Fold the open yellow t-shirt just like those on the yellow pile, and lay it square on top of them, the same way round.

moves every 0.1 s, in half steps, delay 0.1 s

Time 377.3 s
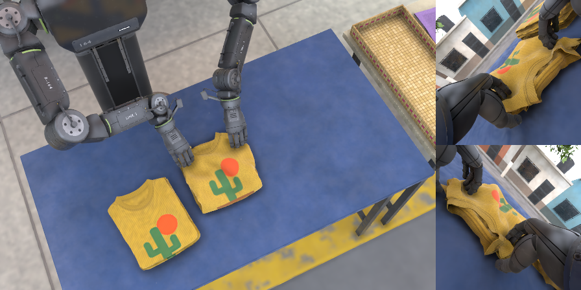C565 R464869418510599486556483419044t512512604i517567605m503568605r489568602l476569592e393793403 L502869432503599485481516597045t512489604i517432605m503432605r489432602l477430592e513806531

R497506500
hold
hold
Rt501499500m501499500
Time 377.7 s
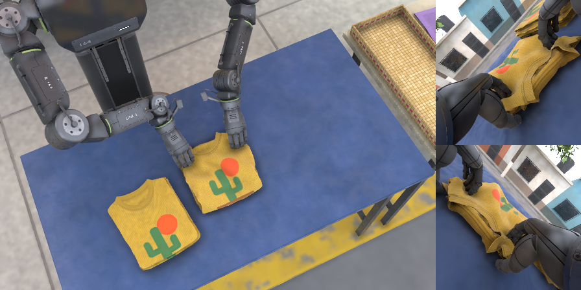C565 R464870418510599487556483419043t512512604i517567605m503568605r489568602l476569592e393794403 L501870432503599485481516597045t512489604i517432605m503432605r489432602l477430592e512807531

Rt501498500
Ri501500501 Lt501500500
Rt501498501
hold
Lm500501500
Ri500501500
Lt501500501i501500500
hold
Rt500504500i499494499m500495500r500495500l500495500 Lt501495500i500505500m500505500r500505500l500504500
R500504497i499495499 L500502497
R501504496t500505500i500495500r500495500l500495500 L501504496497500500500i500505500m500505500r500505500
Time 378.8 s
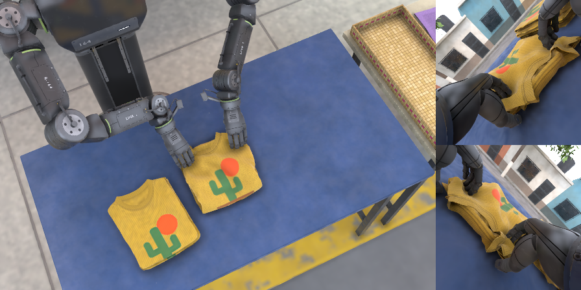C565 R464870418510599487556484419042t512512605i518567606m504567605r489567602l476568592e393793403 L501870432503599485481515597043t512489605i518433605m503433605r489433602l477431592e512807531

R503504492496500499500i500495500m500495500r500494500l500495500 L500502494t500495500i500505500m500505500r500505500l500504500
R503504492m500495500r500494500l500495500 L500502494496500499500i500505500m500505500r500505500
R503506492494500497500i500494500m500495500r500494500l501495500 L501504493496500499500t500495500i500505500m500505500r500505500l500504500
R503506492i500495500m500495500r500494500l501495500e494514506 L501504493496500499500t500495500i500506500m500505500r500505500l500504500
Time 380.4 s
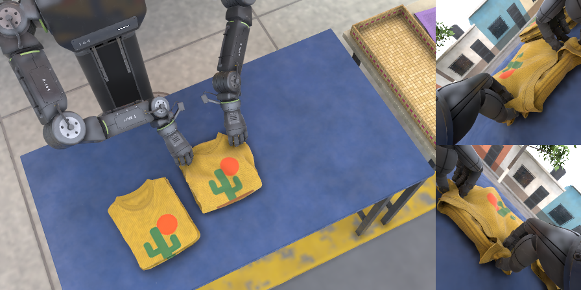C565 R466869414514597480556475421016t512515605i518542605m504545606r489540603l476543592e389799405 L502870429505597475481525595007t512477605i518458605m503457606r489458603l476455592e509810531

Rt501512499m500494499 Lt501489498i499504499m500503499
Rt501513499m500498499 Lt503471489i497513494m501508496
Rt501514497i499496498m500495497 L500506500t506458477i496521488m502512492
Rt503530490i498488494m501491495 Lt507455471i495524485m502514492
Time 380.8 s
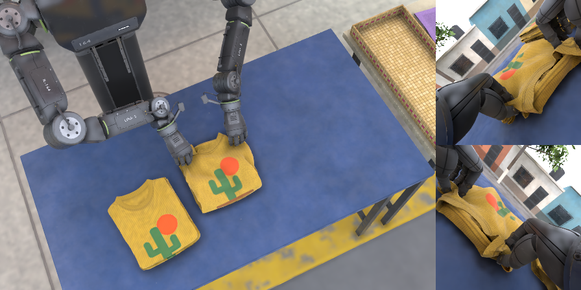C565 R467869414515597479556475421009t513519606i518540605m504542607r489538602l477539592e390799405 L502870428505597475481526595000t513473605i518460605m503460606r489461602l477460591e509810531

Rt505543478i497480488m501486492 Li495524485
Rt507545473i497478486m501485491 Lm502513492
Lt507457472
L499504501500500500500
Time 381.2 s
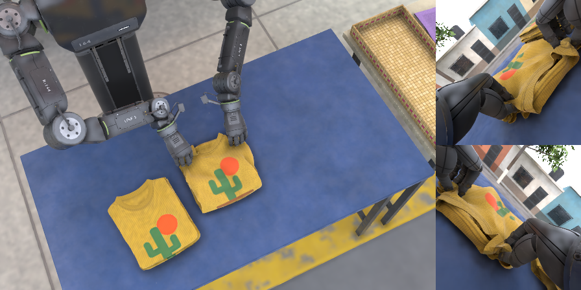C565 R467869414515597479556474421003t513525604i518539604m504542606r489539603l477539592e390799405 L502870428505597475481526595000t513470605i518460605m503461606r489461602l476460591e509810532

Ri496477486m502484492
Rt506543474i496476485
hold
Rm502484491
Rt507544473
R497504500 L500502500
R497498500 L500496500
R497492500 L500490500
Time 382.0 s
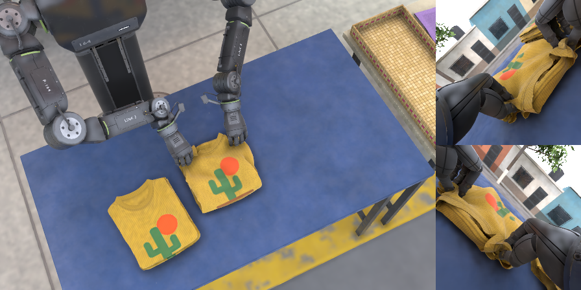C565 R467869414515597479556474421002t513526604i518540605m503541606r489539603l477539592e390799405 L502870428505597474482526595000t513470605i518459605m503461606r489461602l476460591e509810532

R497484500 L500482500
R497476500 L500474500
R497470500 L497468500499500499500e517482500
R497466497499502499500 L499464499496500499500
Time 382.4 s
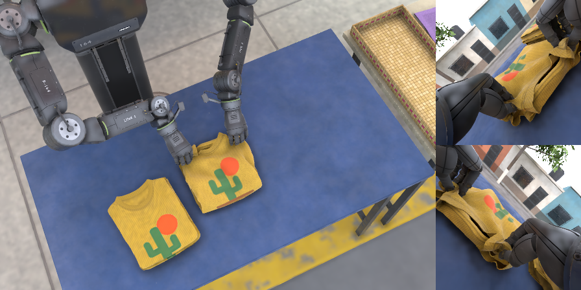C565 R467866414515597479556474421001t513526604i518540605m503540606r489539603l477539592e389798404 L502867428505597475481526595000t513469604i518459605m503461606r489462602l476460591e510809532

R500464497497500497500e503478489 L499464499
R501466499496500496500e523454486 L500468497496500499500
R500472497e540434486 L500472497
R499478496e537440489 L500480497497500500500
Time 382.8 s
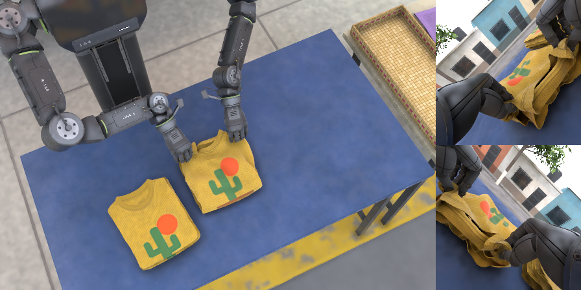C565 R467861413516596478556472422001t513526604i518540605m503540606r489539603l477539592e390794402 L503861427505596472482528594000t513469604i518459605m503461606r489462602l476460591e512806532

R497484497e521462493 L500484497497500500500
Re510482496
hold
R497498500
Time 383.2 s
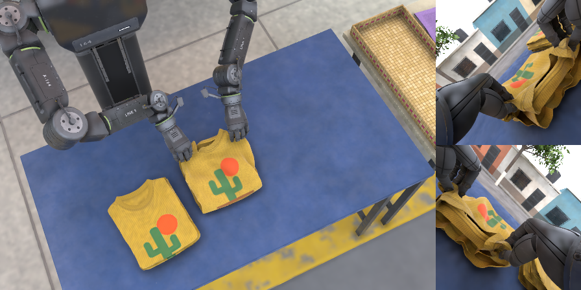C565 R467858412517596477555472422001t513526604i518540605m503540606r489539603l477539592e394786400 L503859427505596471482529594000t513469604i518459605m503461606r489462602l476460591e513805532

hold
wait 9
R497498500499500499500
hold
R497496500 L497494500
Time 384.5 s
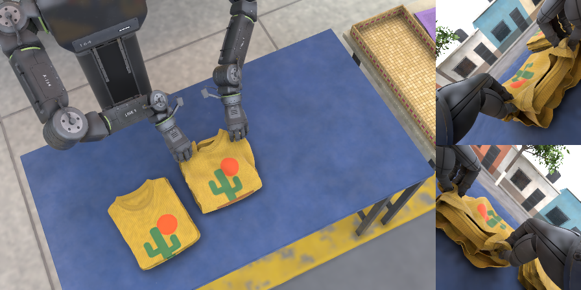C565 R467858412517596477555471422001t513526604i518540605m503540606r489539603l477539592e394786400 L503859427505596471482529594000t513469604i518459605m503461606r489462602l476460591e513805532

R499490499e510480499 L497488500
R500480497e518462496 L500478497
R500468494499500499500e523450495 L501470496499500499500
R501460493e518448493 L503460492
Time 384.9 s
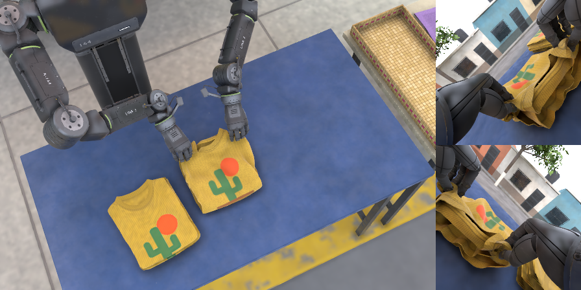C565 R467856412517596477555471422001t513526604i518540605m503540606r489539603l477539592e395783400 L503857426505596471482529594000t513469604i518459605m503461606r489462602l476460591e514805532

R502450487497502500500e514442492 L503452489496502499500
R503446486496502499500e513442493 L504446487
R504444484e506446492 L506444486496502499500
R506444483497500497500e500452492 L506442483496500499500
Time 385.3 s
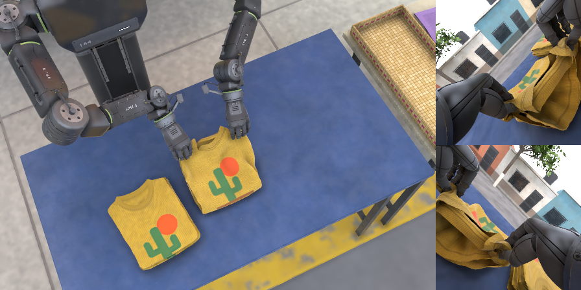C565 R468848410518595475554469422001t513526604i518540605m503540606r489539603l477539592e398774398 L504849424506595470483531593000t513469604i518459605m503461606r489462602l476460591e516801531

R504444482497500497500e497454491 L506444483496500499500
R506444480 L506444480496500499500
R507444479497500497500 L506446480
R509446475 L507444479494500500500
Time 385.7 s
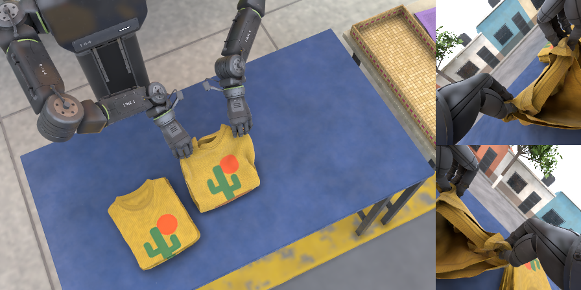C565 R470839406519594473554467422001t513526604i518540605m503540606r489539603l477539592e398766397 L506840421506594467483533593000t513469604i518459605m503461606r489462602l476460591e519798529

R509446475496500499500 L509446477
R509448475496500499500 L509448475496498499500
R510448473496498499500e489462494 L507448473496498499500
R510450470497498497500e490462496 L509450472
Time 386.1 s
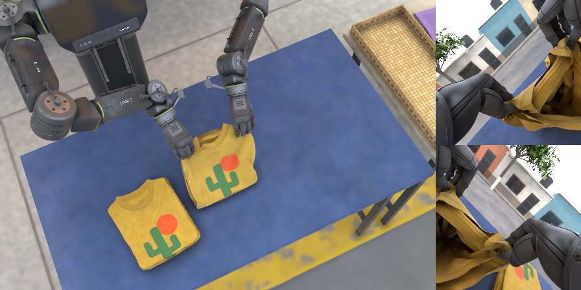C565 R472830402520594471554465423001t513527604i518540605m503540606r489539603l477539592e396760395 L507831417507594465482535592000t513469604i518459605m503461606r489462602l476460591e522796526

R510452468497498497500 L510450470496500499500
R510456470497500497500 L512456472
R509462472497500497500 L510460473497498500500
R509468477 L507468479497498500500
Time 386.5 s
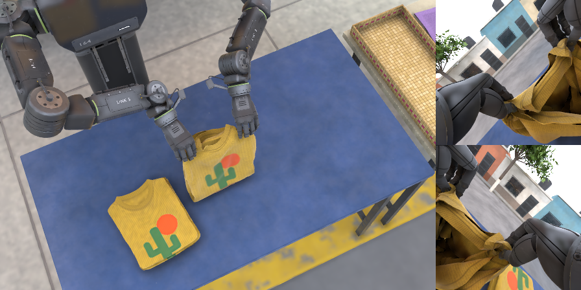C565 R474822396521593470554463424001t513527604i518541605m503540606r489539603l477539592e394754395 L509823412507593464482537591000t513469604i518459605m503461606r489462602l476460591e523795522

R506476483 L504474484
R503484489 L501484490
hold
L499496499499500499500
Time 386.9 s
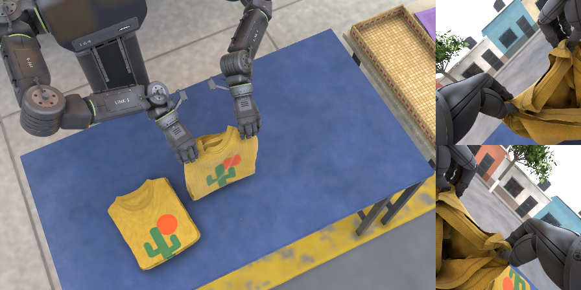C565 R475819393522593470554463424001t513527604i518541605m503540607r489539603l477539592e392752394 L511819409507593463482538591000t513469604i518459605m503461606r489462602l476460591e523795519

hold
hold
hold
hold
